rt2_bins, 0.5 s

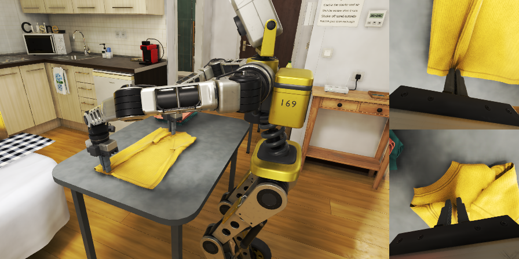R 466 -134 27, 0 0 -100, -93 36 0, 13. L 535 269 23, -8 0 -100, -100 3 8, 2. Base. Camera -72 853 545, 35 -84 -41, -92 -39 2

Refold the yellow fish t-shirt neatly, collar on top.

0 126 128 138 128 128 130 186 128 128 128 128 128 128 249 128 128 128
